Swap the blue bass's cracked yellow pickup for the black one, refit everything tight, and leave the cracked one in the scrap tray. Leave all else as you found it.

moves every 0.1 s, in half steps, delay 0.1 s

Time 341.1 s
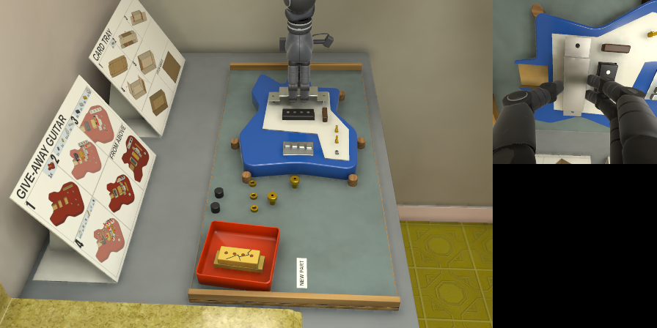C542 R523702554500600500493500400037t500470676i515529678m485529678e629595569

R502502496
R502504496
R502506498
R500506498
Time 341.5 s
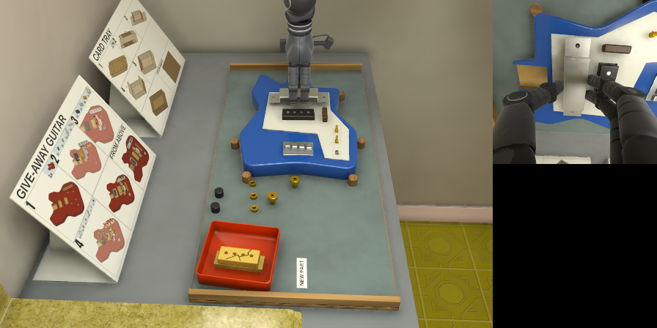C542 R524704554500600500493500400037t500470676i515529678m485529678e629596570

R500506498
R500504498
R502504498e494502498
R502506496
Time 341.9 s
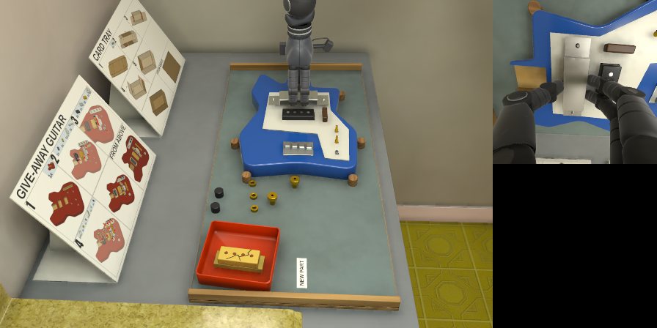C542 R524706554500600500493500400037t500470676i515529678m485529678e629596569

R500504496
R502504498
R502496498
hold
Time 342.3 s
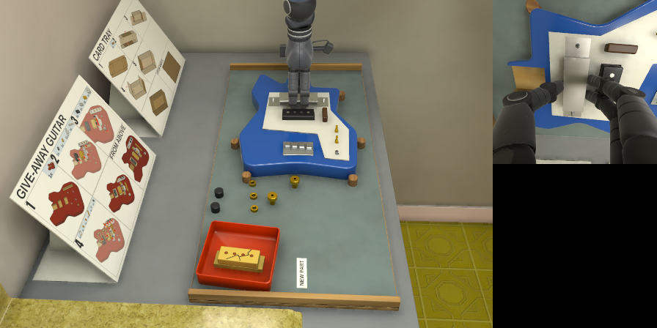C542 R524707554500600500493500400036t500470676i515529678m485528678e629596570

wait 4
Rt500507498i500495499m500495499
Rt500502500i500499500m500499500
Rt500499500i500501500m500501500
Rt500498500i500502500m500502500
Rt500496500i500504500m500503500
Rm500503500
Rm500503500
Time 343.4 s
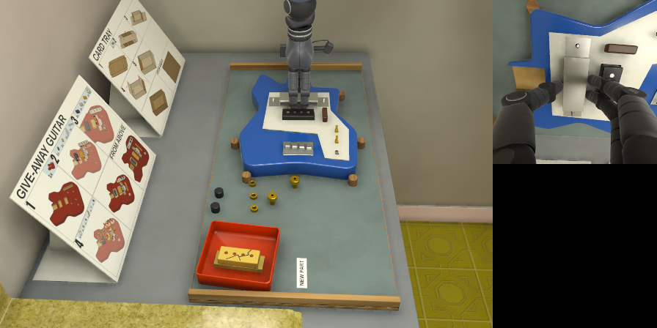C542 R524707554500600500493500400043t500467677i515532678m485531678e629596570

Rm500503500
Rt500499500i500501500m500502500
hold
hold
R500482498
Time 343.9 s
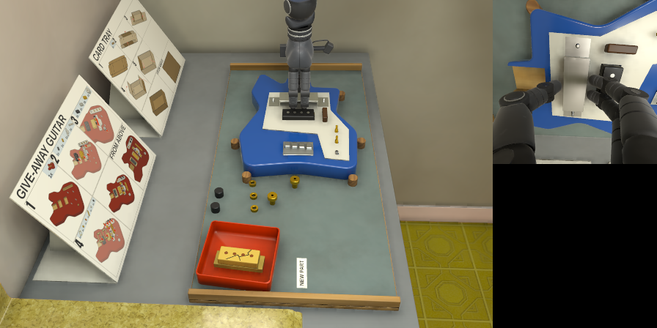C542 R524707554500600500493500400047t500465677i515534678m485534678e629596570

R500468498
R500460496
R502462496
R502466498
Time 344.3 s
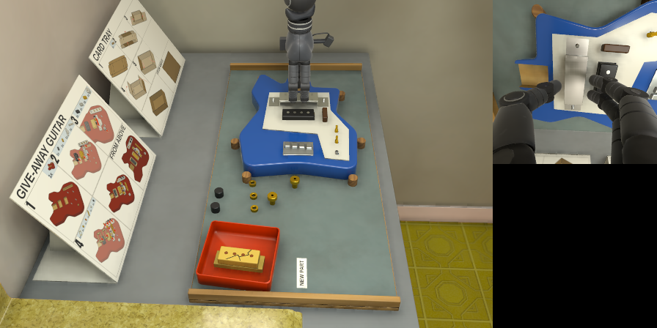C542 R524700554500600500493500400047t500465677i515534678m485534678e630593569

R500474498
R500484498
hold
hold
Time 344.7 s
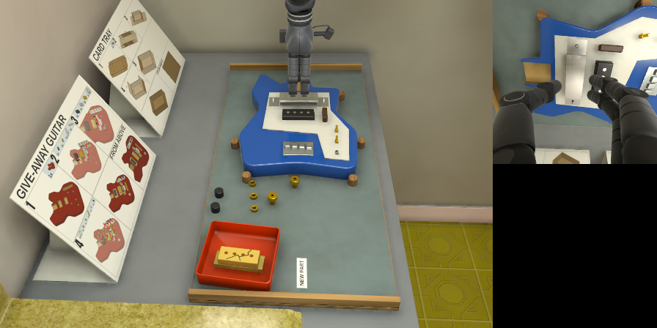C542 R523697554500600500493500400047t500465677i515534678m485534678e630592568

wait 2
Rt500499500i500501500
Rt500491503i500509502m500508502
Rt500473506i500526505m500526505
Rt500456503i500538503m500539503
Rt500454497i500546498m500547498
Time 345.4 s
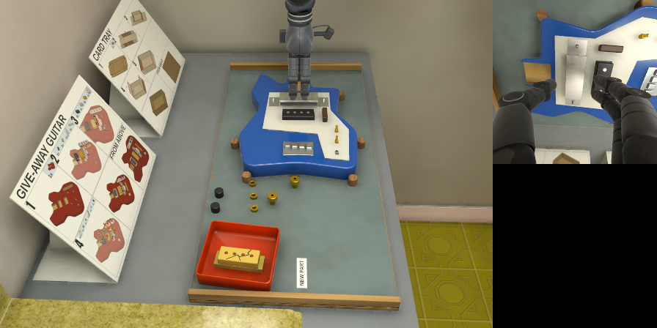C542 R523697554500600500493500400095t500440682i515557683m485557683e630592568

Ri500533495m500533495
Rt500484496i500519496m500519496
Rt500494498i500507498
hold
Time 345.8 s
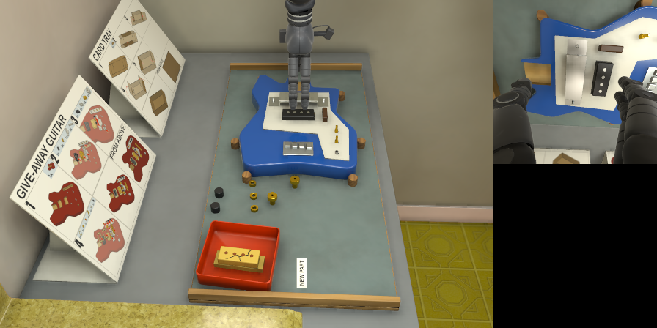C542 R523697554500600500493500400153t500408677i515590678m485591678e630592568

R500498494t500504500i500496500m500496500
R497498478500490500500t500512500i500488500m500488500
R492498457500478500500e481492487
R486500433502468500500t500510499i500490499m500491499
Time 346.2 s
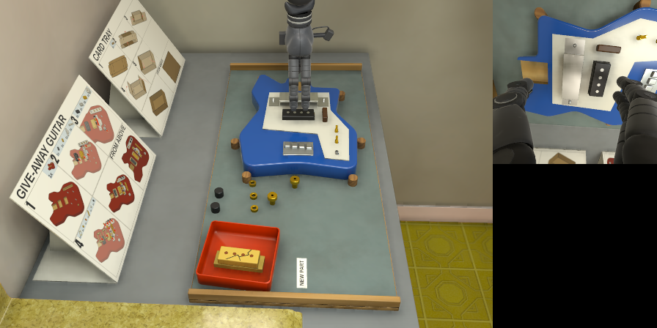C542 R523697550500600500501500400139t500418677i515580679m485580679e628591567

R483500417500460500500t500507499i500490499m500490499
R481502407500454500500t500506500i500489500m500490500
R480502403500450500500t500506500i500488500m500489500e456488469
R478502399498450500500t500507500i500488500m500488500e452486465
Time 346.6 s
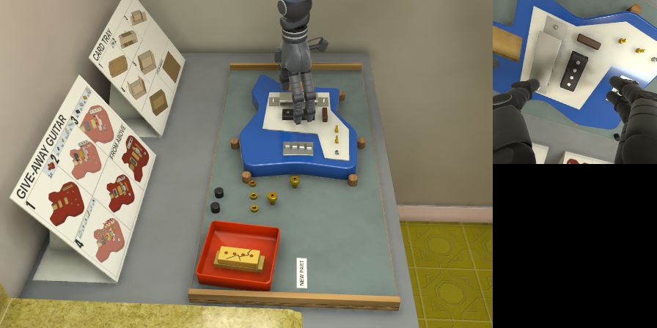C542 R517698528500600501539500408117t500427677i515566678m485567678e619588561

R478500399498450500500t500507500i500488500m500489500e452488463
R480502401498450502500t500507500i500488500m500489500e452492463
R480502401498450502500t500508500i500488500m500488500e452492461
R480502403498450500500t500509500i500488497m500489500e448492457
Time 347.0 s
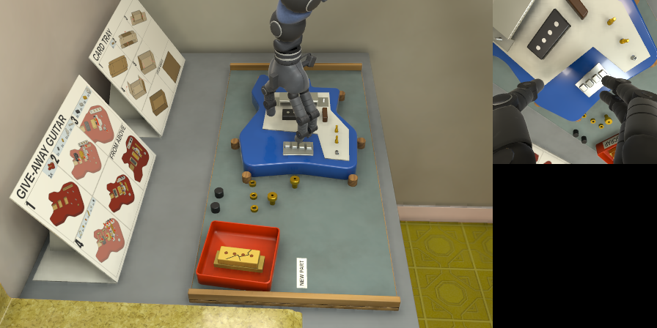C542 R512699507500600500570500429093t500436677i515551678m485553678e609584552

R480504401500450500500t500509500i500488492m500488495e448494455
R478502401500450502500t500509500i500487486m500488489e449492451
R478502401498452502500t500509499i500488485m500487483e451494451
R480502401498452500500t500509499i500489490m500489487e449494447
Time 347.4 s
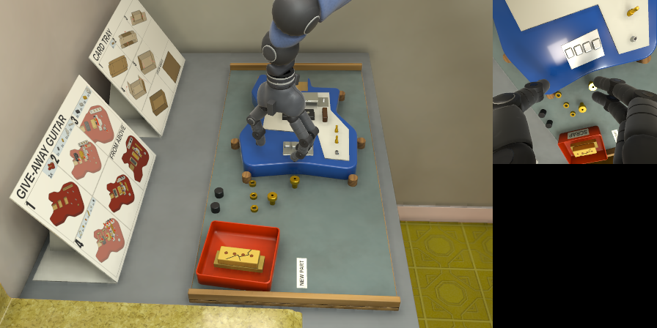C542 R507700488500600500590500456069t500446677i515536665m485538668e597581541

R481504405498452500500t500511492i500490495m500490492e449496445
R481512413498456500500t500512487i500491498m500490497
R486522427500462500500t500513484i500494500m500494499
R491536453500476502500t500512489i500496500m500495500
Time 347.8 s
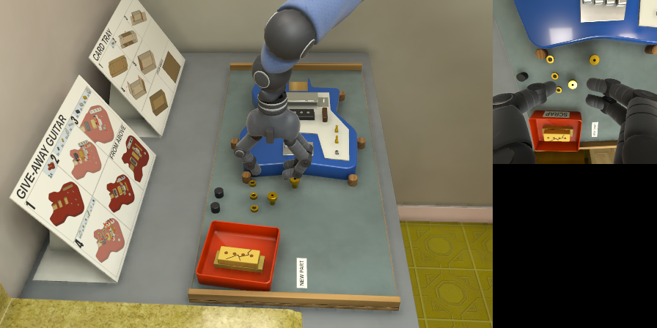C542 R503705468501600501600500490040t500463662i515525660m485527660e587581529

R497542476498490502500t500509494m500497500
R500540494t500507498
R502530498t500505500
R500514498500500500500t500505500m500499500
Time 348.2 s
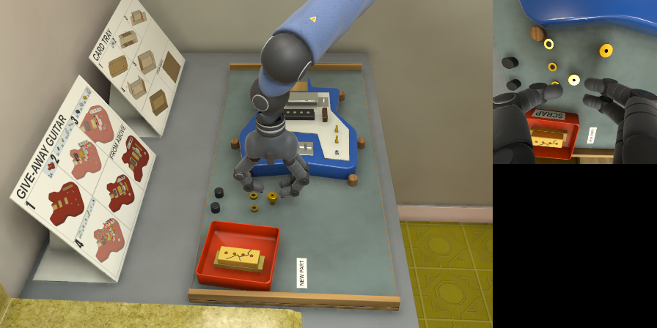C542 R502713467500600500600500493030t500471658i515524660m485524660e583586529

hold
hold
hold
R502498498
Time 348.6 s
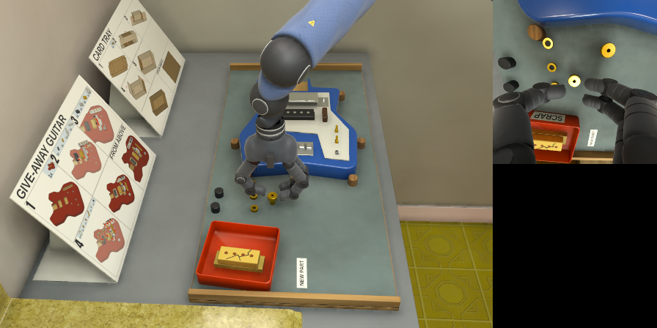C542 R502713467500600500600500493027t500475658i515524660m485524660e583586528

R502502498
R500506498t500502500i500498500m500498500
R500508500t500501499i500498499
R500508500t500502500i500499500m500499500e496504498
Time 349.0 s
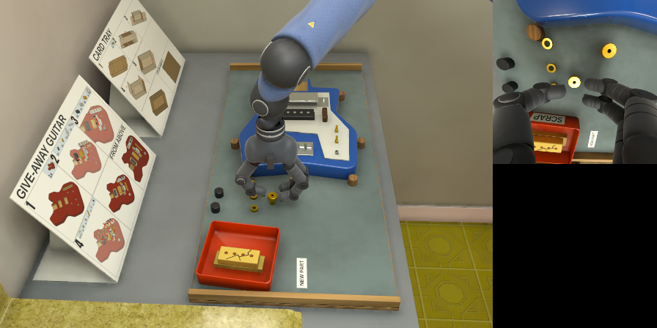C542 R502715467500600500600500493024t500476658i515522660m485522660e582587529

R502508498t500501499i500498499m500498499
R502506496t500499500i500500501m500499500
R502508498t500500501m500500501
R500508498t500500501m500501501
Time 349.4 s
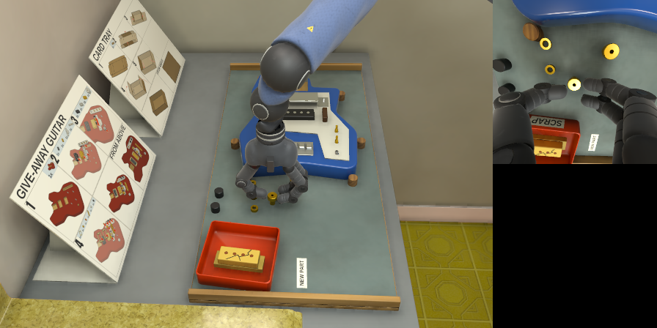C542 R502717467500600500600500493024t500476658i515522660m485521660e582588528

Rm500501500
hold
hold
Rt500505500i500494500m500495500
hold
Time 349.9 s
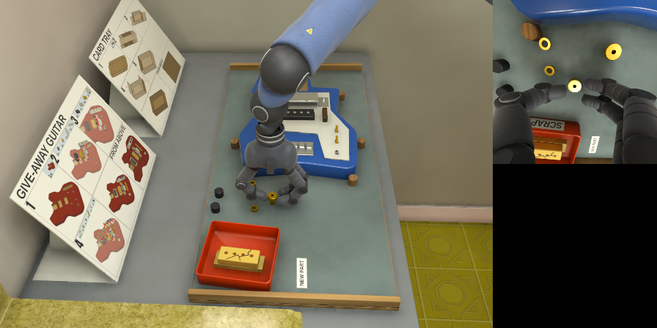C542 R502718467500600500600500493022t500477659i515521661m485522660e582588528

Rt500505500i500494499m500495500
Rt500503500i500494499m500495500
Rt500498500i500499500m500495500
Ri500499499m500495500
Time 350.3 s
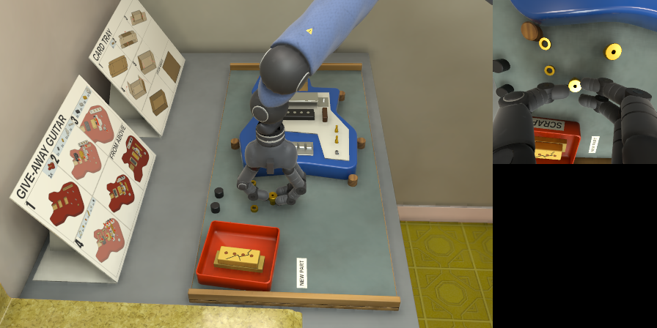C542 R502718467500600500600500493014t500480659i515517661m485515660e582588528

Rm500495500
Rm500495500
Rm500495500
Rt500503499i500499500m500500499
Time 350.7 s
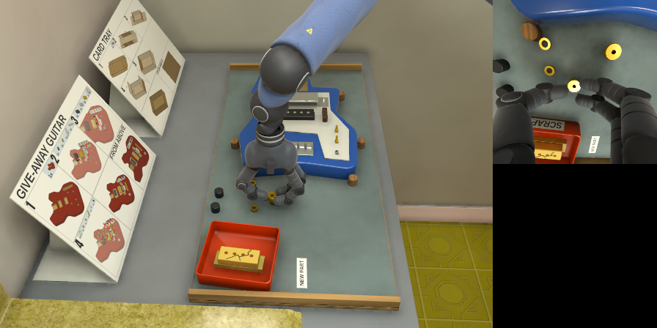C542 R502718467500600500600500493012t500478659i515516660m485509660e582588528

Rt500506498i500497499m500499499
Rt500507500i500495500m500498500
Rt500502499i500498499m500498500
Rt500504498i500496498m500497499
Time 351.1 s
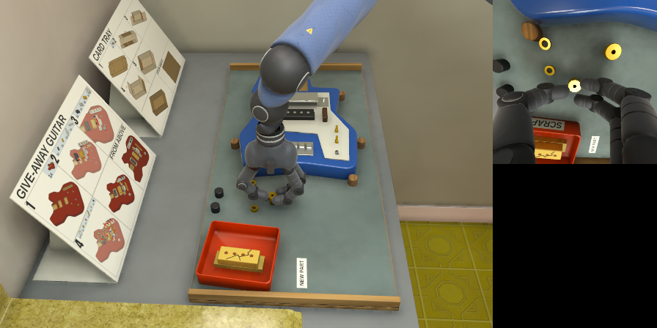C542 R502717467500600500600500493009t500481660i515517661m485508660e582588528

Rt500506496i500493496m500496498
hold
Rt500507497i500492497m500497499
Rm500498499
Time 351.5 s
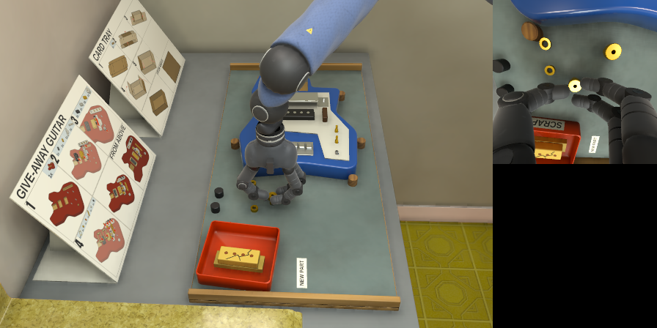C542 R502718467500600500600500493008t500481659i515517661m485504658e582588528

Ri500492496
hold
hold
R502480498
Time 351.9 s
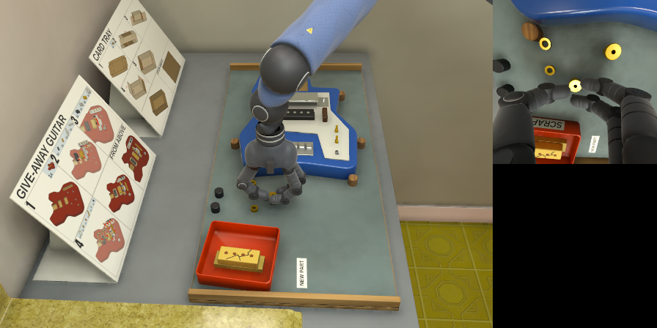C542 R502717467500600500600500493007t500481659i515518661m485503658e582588528

R502458498
R502434498
R502422504500496500500
R502424530500484500500e534456506
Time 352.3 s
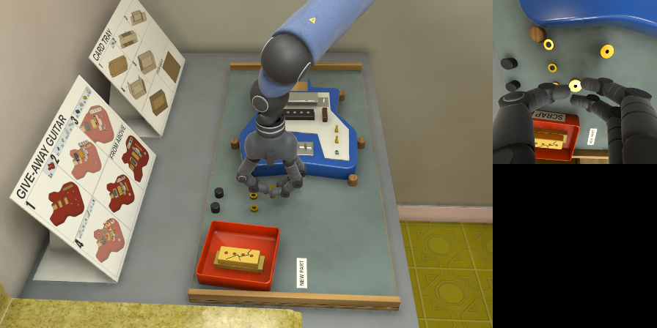C542 R502705468500600499600500494007t500482659i515518661m485503658e586582529

R505438558500470500500
R507462581500460500500
R509486591500454500500
R511498595500452500500
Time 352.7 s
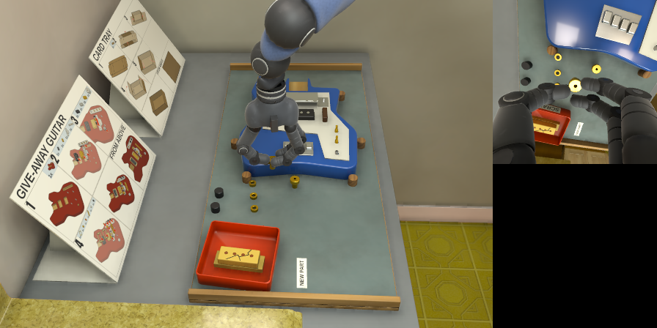C542 R504697481500600499599500517007t500482659i515518661m485503658e596575534

R511498595502452500500e534514544
R511498593502452500500e530520544
R509498595500452500500e530514538
R509496595500452500500e530522542
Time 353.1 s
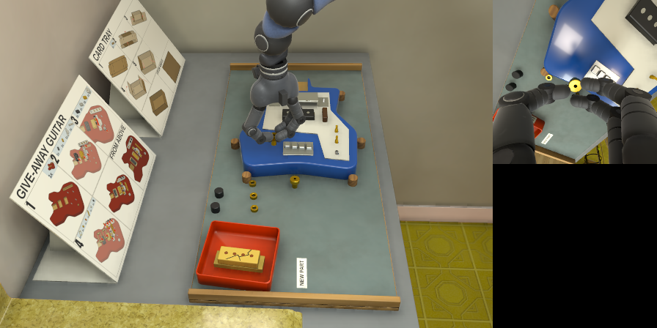C542 R506697503500600499586500551007t500482659i515518661m485503658e604577543

R511496593502452500500e528524540
R511498595502452500500e526510528
R509496593502452500500e525504521
R509496593500452502500e524522531
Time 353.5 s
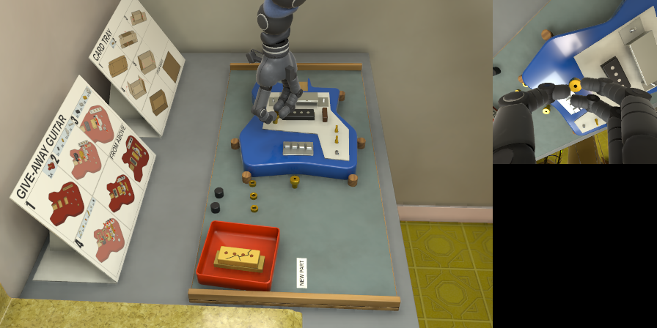C542 R508697524500600499562500579007t500482659i515518661m485503658e611579550

R509496591500454502500e522522529
R509498585502458500500e515510517
R508496575502462500500e510502509
R507498560502466500500
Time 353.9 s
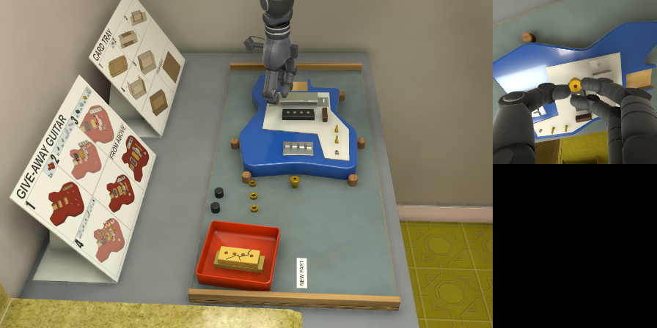C542 R510697544500600499532501595007t500482659i515518661m485503658e616581555

R507502552502472500500
R504510534502482500500
R503514518500490500500e497526512
R502510506
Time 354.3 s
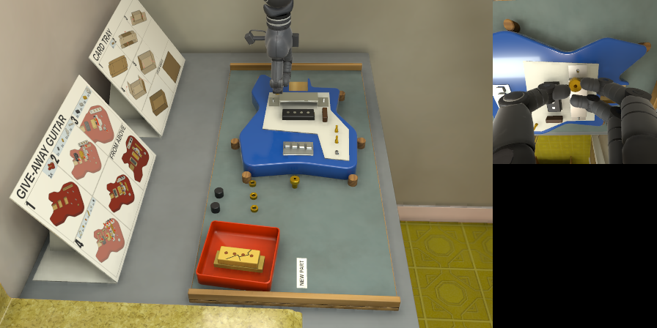C542 R511700554501600499514501599007t500482659i515518661m485503658e617583557

hold
R500496496502500502500
hold
hold
